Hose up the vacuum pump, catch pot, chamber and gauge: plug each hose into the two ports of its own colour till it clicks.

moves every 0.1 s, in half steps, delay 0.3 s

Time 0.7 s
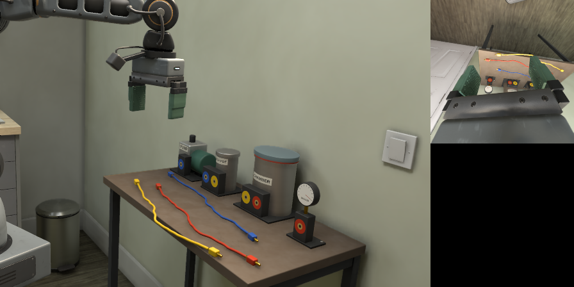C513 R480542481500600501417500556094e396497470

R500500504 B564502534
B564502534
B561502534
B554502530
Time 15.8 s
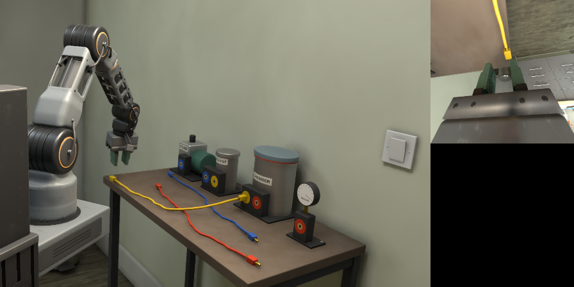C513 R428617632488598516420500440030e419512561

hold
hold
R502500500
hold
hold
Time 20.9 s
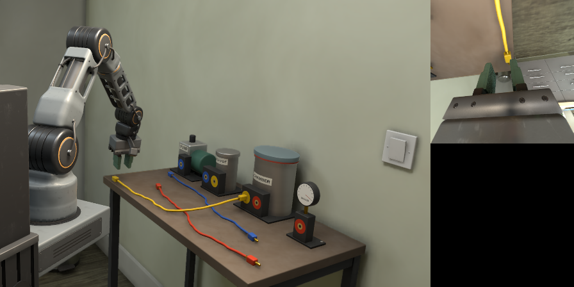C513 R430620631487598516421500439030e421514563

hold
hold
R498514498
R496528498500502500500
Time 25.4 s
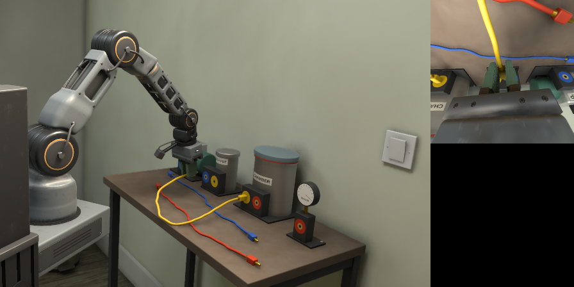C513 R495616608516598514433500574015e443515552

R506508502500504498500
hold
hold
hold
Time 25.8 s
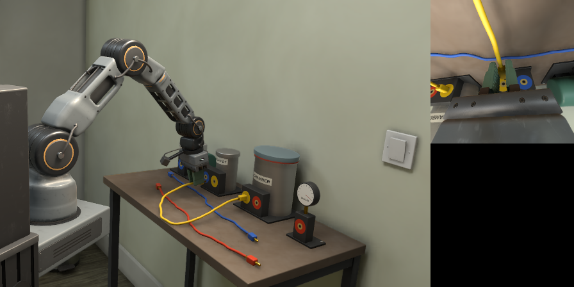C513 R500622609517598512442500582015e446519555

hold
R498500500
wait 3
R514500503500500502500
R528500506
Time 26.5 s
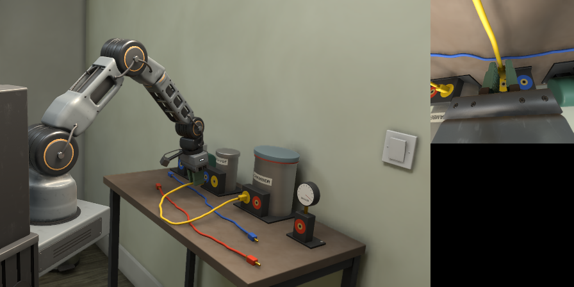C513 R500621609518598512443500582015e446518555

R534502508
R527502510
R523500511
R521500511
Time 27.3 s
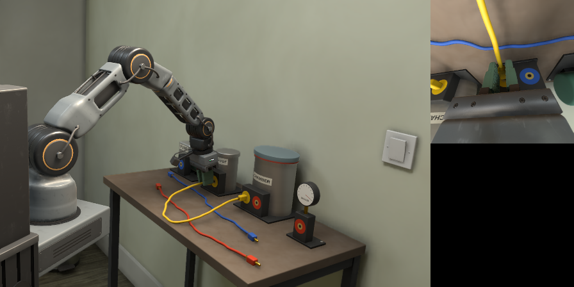C513 R508622612516598511443500582015e451524557

R527502518504500494500
R529502520504500492500
hold
hold
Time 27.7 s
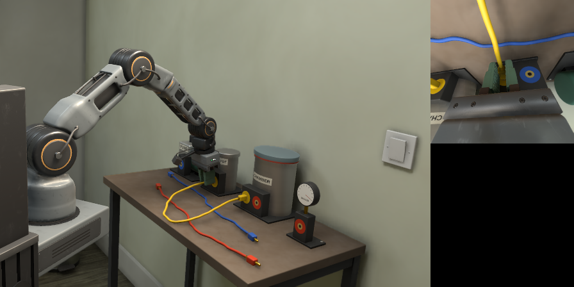C513 R509622613516598512442500582015e452525558

hold
R517500511
R510500507502500496500
R504500502502500498500
R500500500500500500500
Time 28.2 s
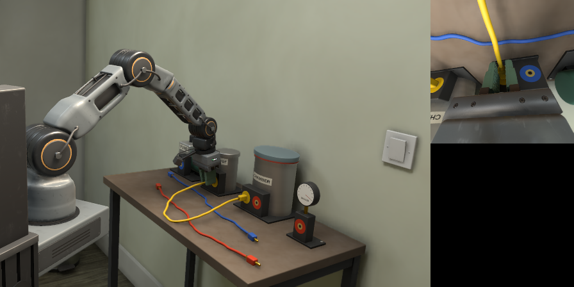C513 R510622613517598512442500582015e452525558

R498500498
hold
hold
R500500498500500500512
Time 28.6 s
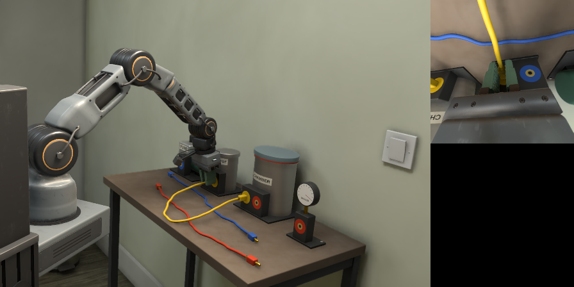C513 R510622613517598512442500582015e451525558

hold
hold
hold
hold
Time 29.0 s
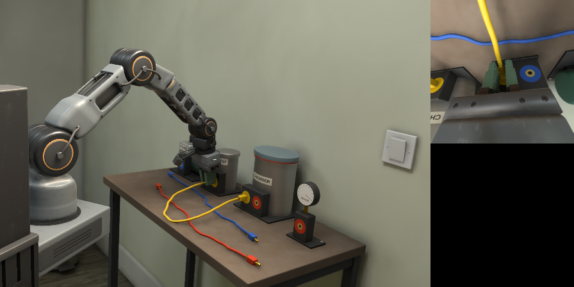C513 R510622613517598512442500582015e451525558

hold
hold
hold
R492480496500506500503
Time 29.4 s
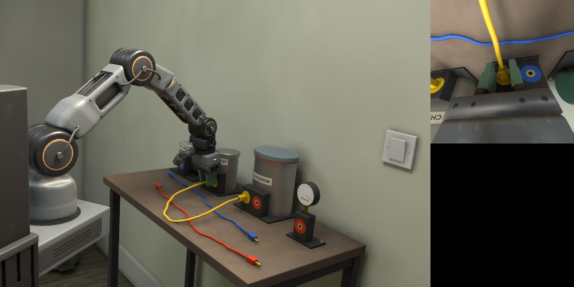C513 R510622613517598512442500582027e451525558

R487462485500514500500
R488446457502528498500
R496446428502538496500
R514462401500544496500
R527484385500544496500
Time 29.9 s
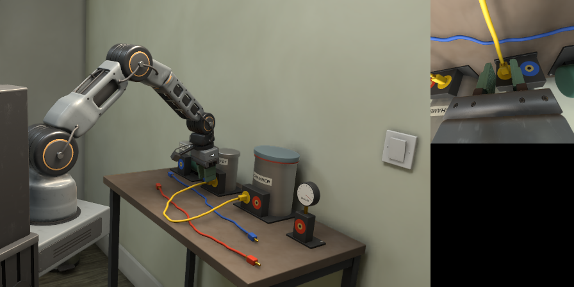C513 R508615609519598511451500587030e448519554

R535500380500544496500
R535502378500544496500
R535500378498544496500
R535500378498544496500
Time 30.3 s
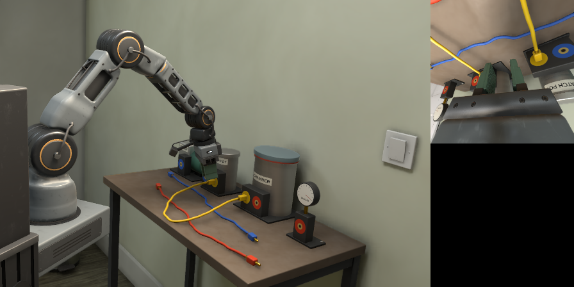C513 R512610587524597505480500598030e445511543

R535500378498544496500
R535500378498544496500
R537500378498546496500
R537500378498546496500
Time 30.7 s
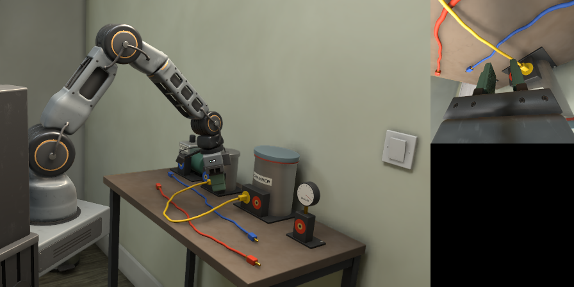C513 R519610562527596497512500599030e446509534

R535500378498544496500
R535500378496544496500
R535504378496544496500
R533510380496544496500
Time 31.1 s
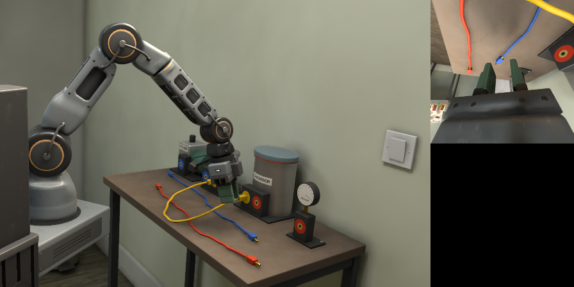C513 R527610536527596488543500590030e449509526

R531522386496542498500
R528534397496536498500
R525538423496526498500
R515534451498518498500
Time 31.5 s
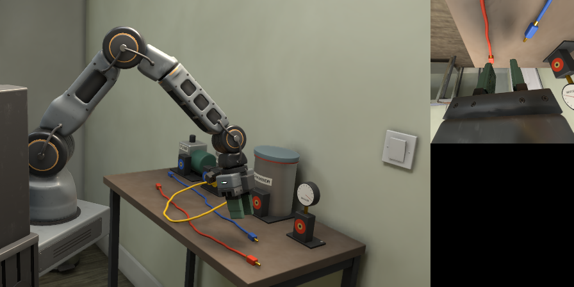C513 R533612512524595478568500573030e455512518

R507520476
hold
R500500500498500500500
R500500502
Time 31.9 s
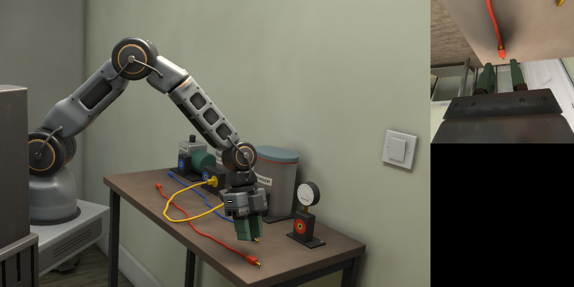C513 R536619500521594474578500562030e461517514

hold
hold
hold
R500518500
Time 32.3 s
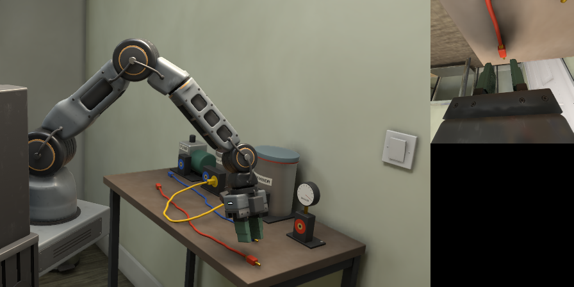C513 R537619500521594473578500562030e461517514

R502536500
R502546500500502498500
R502542500
R500538500
R500532500
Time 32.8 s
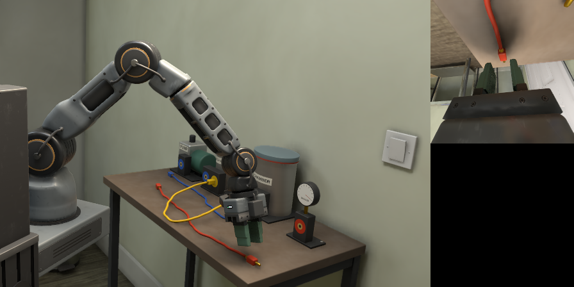C513 R537624500521594473578500562030e464520514

R500518500
hold
hold
R500500500500500500470
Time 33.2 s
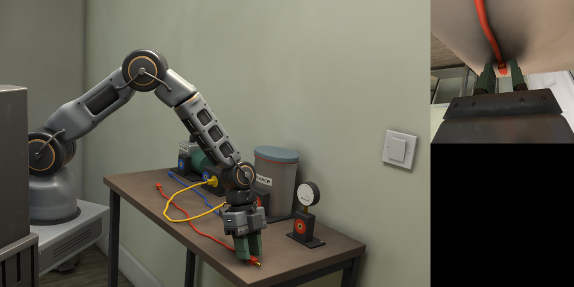C513 R537631500522594473579500562030e467523514

hold
hold
hold
hold
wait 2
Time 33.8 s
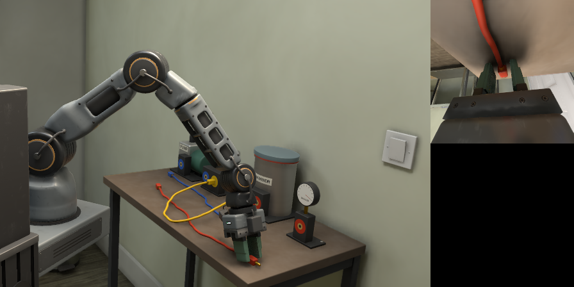C513 R537631500522594473579500562022e467523514

hold
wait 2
R504478504500496500500
R508454508500488500500
R515436517500472500500
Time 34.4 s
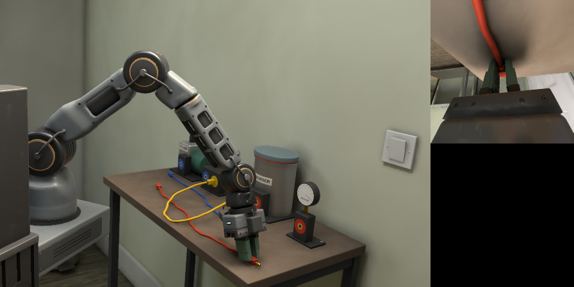C513 R537631500522594473579500562015e467523514

R521434525500458500500
R526444530500448502500
R528462532500444502500
R528478532500442500500
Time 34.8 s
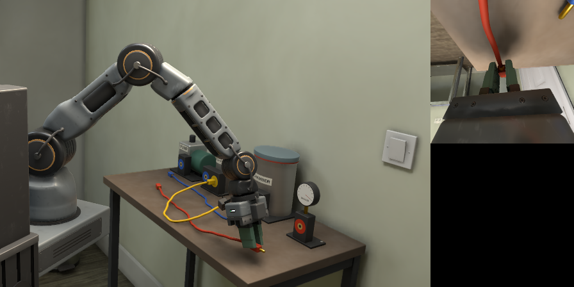C513 R540620503526594477566500575015e462518515

R526488532500442500500
R524492529500442500500
R524498529500444502500
R524502529500444502500
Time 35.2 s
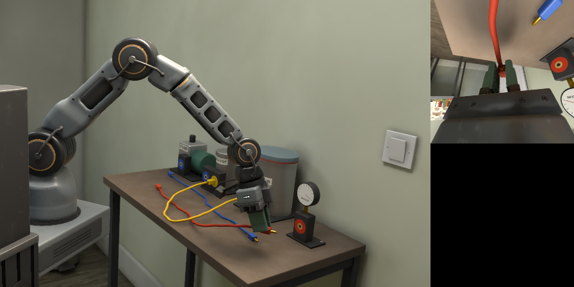C513 R545614510533594489531500595015e461516515

R524502531502442500500
R522504527502448500500
R521506525500454500500
R517508523500460500500
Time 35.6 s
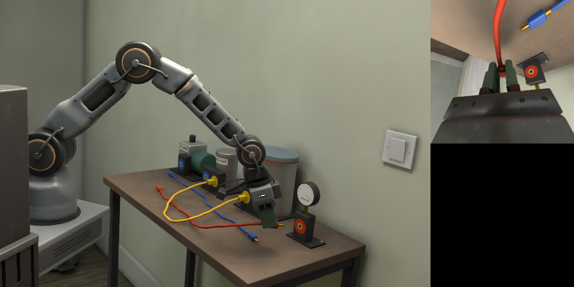C513 R551614516534594503492500600015e463519515

R515510521500464500500
R515512517500466500500
R519518517500468500500
R519526517500472500500
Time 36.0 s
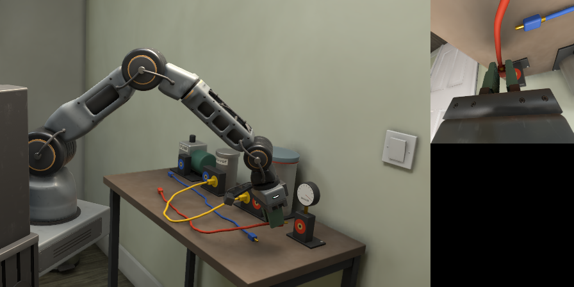C513 R554616521532594513463500593015e467523515

R517530517500476500500
R509520511500486500500
hold
hold
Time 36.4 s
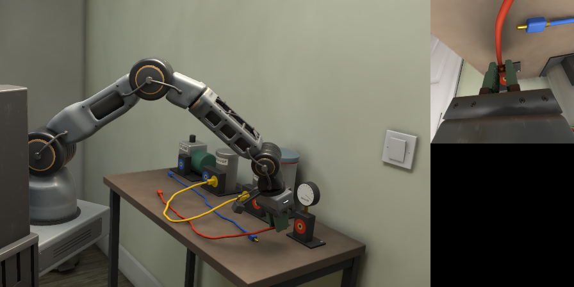C513 R558621524528594519445500583015e472528515

hold
R516500503
R530500506
R532500508
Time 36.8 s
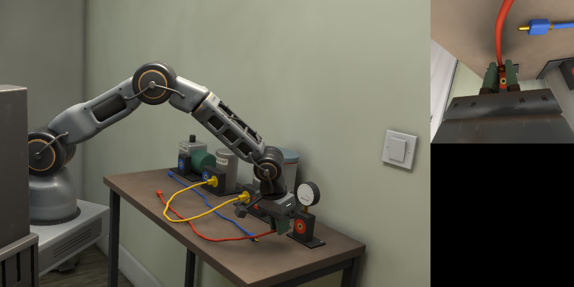C513 R558622525528594519443500582015e472529515

R527500510
R523498511
R521500513
R519500513
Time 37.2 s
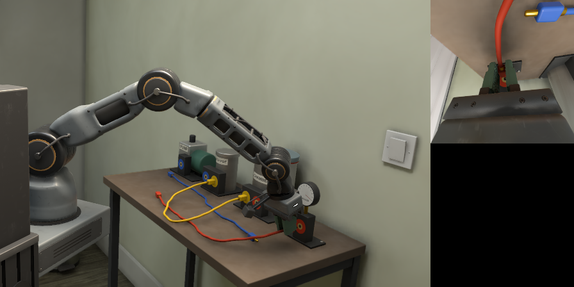C513 R564621526528594519443500582015e476534516

R521500513500500496500
R525502514
R525502514502500494500
R527502516
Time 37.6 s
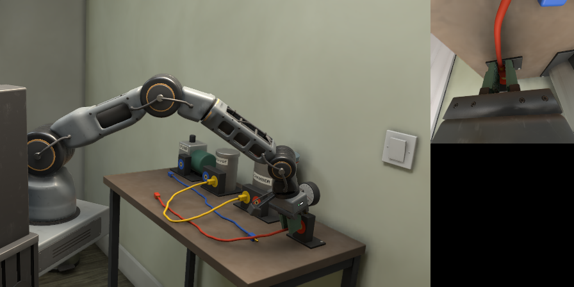C513 R567621528527594520442500582015e477537517

R529502518502502492500
R529502516
R529502518
hold
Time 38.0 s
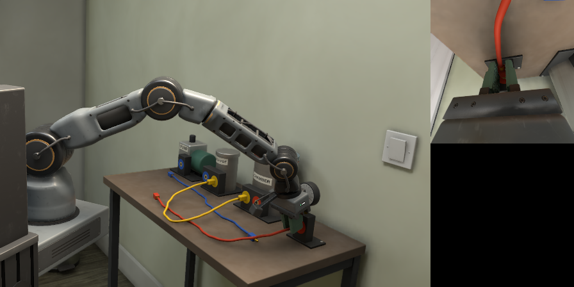C513 R568621529527594520442499581015e478539517

R523502513
hold
R517502509
R512502507500502496500
R506500500498502498500
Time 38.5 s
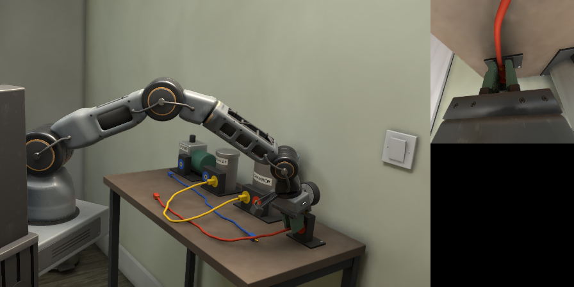C513 R568621529527594520442499582015e478539517

R500500498498500500500
hold
R498500500
R498500500
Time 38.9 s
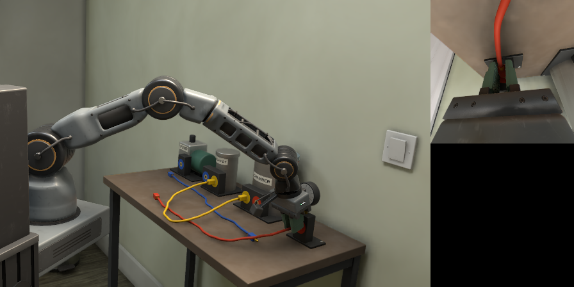C513 R568621529528594519442500582015e478538517

R498500498
R498500498500500500512
hold
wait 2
R500500500
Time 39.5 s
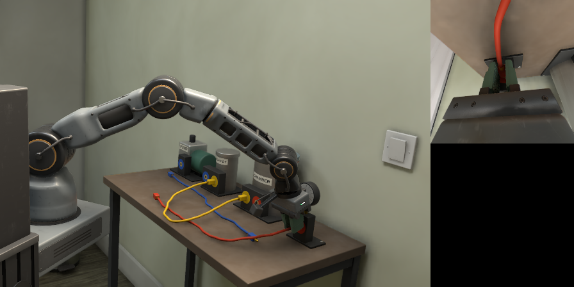C513 R568621529528594519442500582015e478538517

hold
hold
R500500502
hold
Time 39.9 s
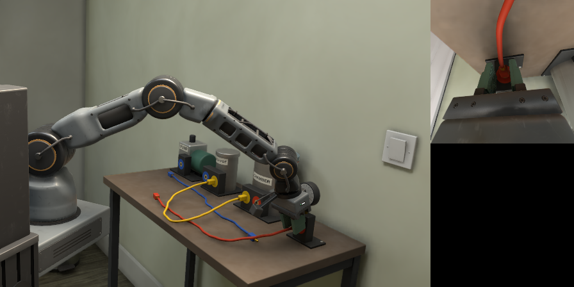C513 R568622529528594519443500582027e478538517

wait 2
R490482495500494502503
R478462495498488502500
R454444505498478502500
R430444526498468502500
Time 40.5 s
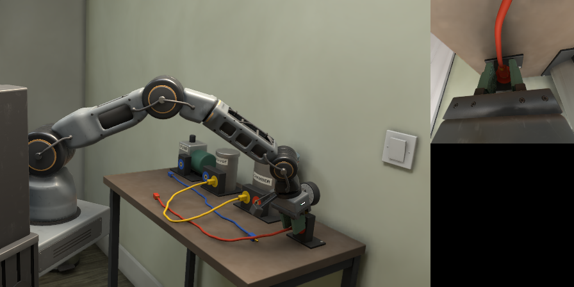C513 R568621529528594519442500582027e477537517

R411462551498460504500
R402484568498460504500
R399498578498460504500
R399500580496460504500
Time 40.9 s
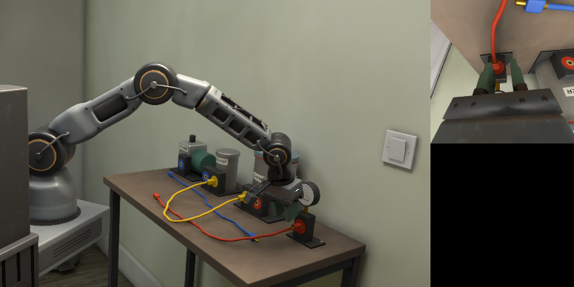C513 R557611532523595523429501570030e468524518

R397502580496460504500
R397502580498462502500
R399500578498462502500
R399500578496460502500
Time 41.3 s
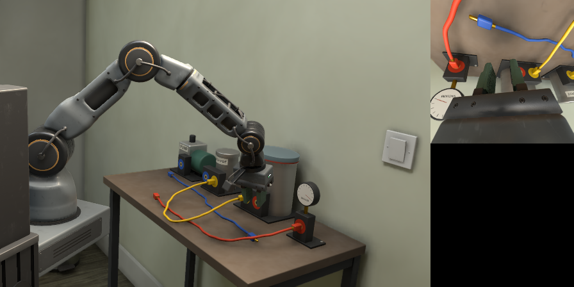C513 R537610548514596525412501547030e458515524

R399500578496460502500
R399502580496460502500
R399500578496462502500
R399500578496462502500
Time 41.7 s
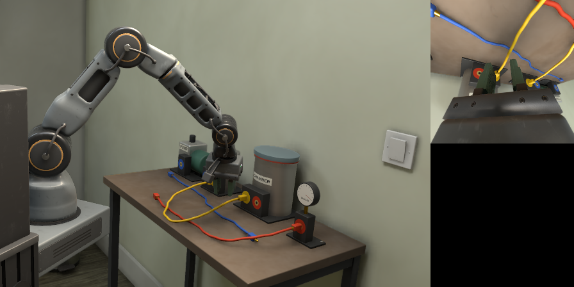C513 R516610564506596526402501521030e448509530

R399502578498462502500
R401508576498462502500
R406518573496462502500
R414526567496466500500
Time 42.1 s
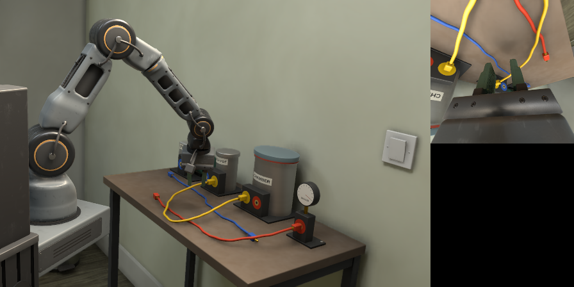C513 R495610580499597523400500494030e440506535

R435532552498474500500
R456528535500484500500
R479516517500492502500
R494506506
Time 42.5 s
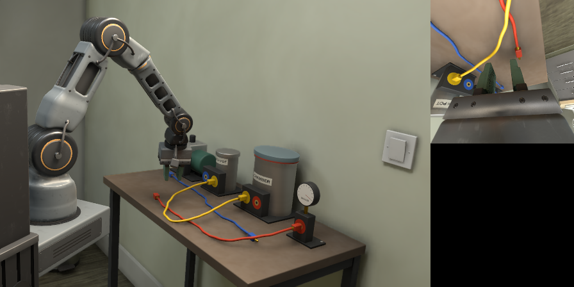C513 R476614594494598519405500469030e436506542

hold
hold
R494514496502498498500
R486528491
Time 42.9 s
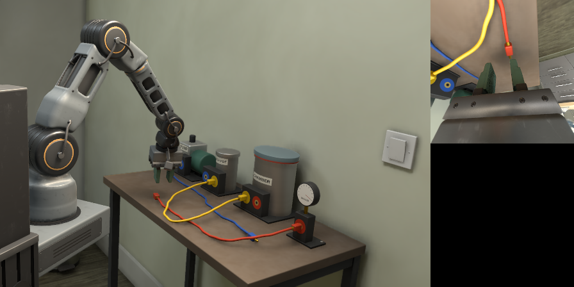C513 R472617597492598519407499464030e436507544

R485538487502496500500
R487540489
R492538494
R494534498
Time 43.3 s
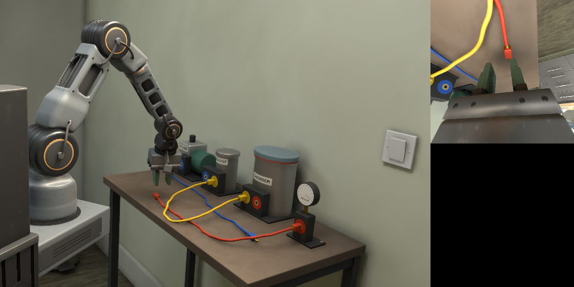C513 R470621596493598520407500463030e437508546

R498530500
R500528500
R500518500
hold
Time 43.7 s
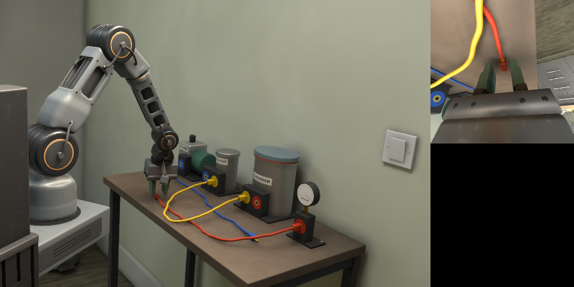C513 R469629595492598520407500462030e440511549

hold
R500498500500498500470
hold
hold
